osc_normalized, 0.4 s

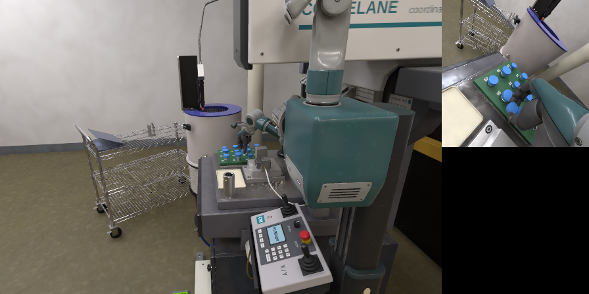R 144 -712 102, -1 1 -100, 29 -96 -1, 19, tips 15 29 124, 24 63 125, 6 63 125, -10 43 56, -22 42 51. Base. Camera 293 559 610, -2 -93 -36, -100 3 -3

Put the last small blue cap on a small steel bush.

[-0.469, -0.166, -0.004, 0.000, 0.000, 0.000, 0.91, 0.002, 0.013, -0.006, -0.001, -0.007, -0.004, 0.000, -0.007, -0.005, 0.000, 0.000, 0.000, -0.003, 0.000, -0.006, 0.000, 0.000, 0.000]
